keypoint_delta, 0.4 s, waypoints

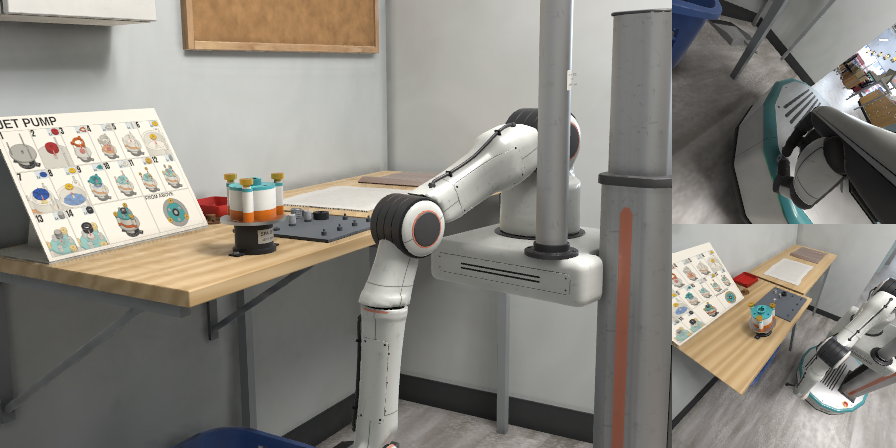R 140 906 1416, 16 99 -6, 50 -3 87, 0, tips 24 54 155, 25 84 157, 10 64 89, -14 60 80, -31 59 72. Base. Camera 1174, 0 18 98, 100 2 0

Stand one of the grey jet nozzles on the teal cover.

R499349499501501501501501501t500505497i501495498m500500500r500500500l501500500 B500500500
